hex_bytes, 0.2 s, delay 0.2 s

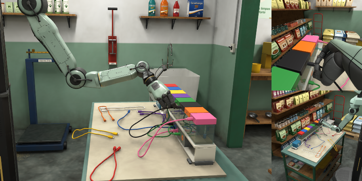R 198 398 1262, 57 82 -1, 8 -7 -99, 0, tips 20 47 130, 25 65 133, 9 54 76, -13 51 68. Base. Camera 595, 0 24 97, 100 -2 0

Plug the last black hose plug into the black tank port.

8FD7E1879800800800FFF800800800800800800800800800800800800800800800
